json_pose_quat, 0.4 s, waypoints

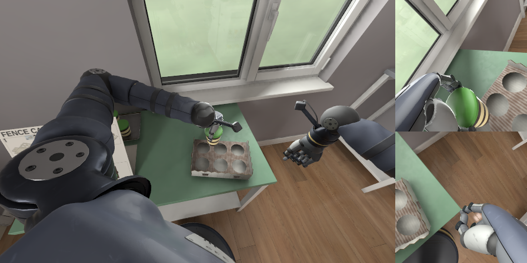R 501 -61 937, -55 32 -77, 66 -39 -64, 0, tips 33 78 95, 29 109 121, 5 40 64, -10 37 59, -22 38 54. L 475 218 931, 0 1 -100, -98 -20 0, 65, tips 16 -9 124, 24 -88 125, 6 -88 125, -10 -43 56, -22 -41 51. Head 36 52. Camera 112 44 1437, 50 36 -78, 58 -81 0
{"right": {"position": [0.501, -0.061, 0.937], "rotation": [0.296, -0.816, -0.466, 0.171], "gripper": 0.000, "thumb": [0.033, 0.078, 0.095], "index": [0.029, 0.109, 0.121], "middle": [0.005, 0.040, 0.064], "ring": [-0.010, 0.037, 0.059], "little": [-0.022, 0.038, 0.054]}, "left": {"position": [0.475, 0.218, 0.931], "rotation": [0.002, -0.775, 0.632, 0.001], "gripper": 0.065, "thumb": [0.016, -0.009, 0.124], "index": [0.024, -0.088, 0.125], "middle": [0.006, -0.088, 0.125], "ring": [-0.010, -0.043, 0.056], "little": [-0.022, -0.041, 0.051]}, "head": [0.621, 0.902]}

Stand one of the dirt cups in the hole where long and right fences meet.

{"right": {"index": [0.029, 0.109, 0.122], "little": [-0.022, 0.037, 0.055]}, "left": {"position": [0.479, 0.070, 0.918], "rotation": [-0.001, -0.638, 0.770, -0.003], "gripper": 0.050, "thumb": [0.015, -0.023, 0.123], "index": [0.024, -0.083, 0.125], "middle": [0.006, -0.078, 0.124], "ring": [-0.010, -0.044, 0.055], "little": [-0.021, -0.040, 0.052]}, "head": [0.619, 0.902]}
